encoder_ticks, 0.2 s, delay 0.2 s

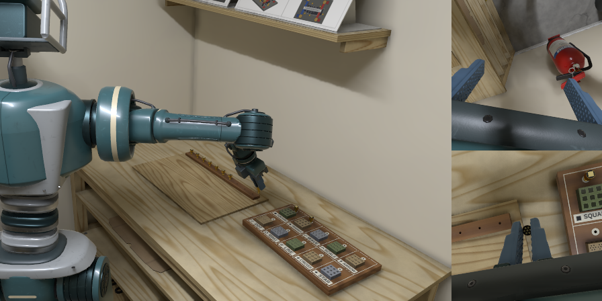R joints 73 106 -100 110 -128 55 81, 312 -615 969, 26 -42 -87, -85 -53 0, 12. L joints 157 37 -113 101 -36 102 -121, 316 156 1373, 0 0 -100, 0 100 0, 110. Torso joints 491. Base. Camera -1032 -379 1688, 91 -8 -41, -7 -100 5
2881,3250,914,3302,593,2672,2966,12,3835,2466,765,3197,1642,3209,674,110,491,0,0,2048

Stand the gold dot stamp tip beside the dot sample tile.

2866,3387,857,3331,587,2569,2911,7,3835,2465,765,3196,1641,3209,674,110,491,0,0,2048
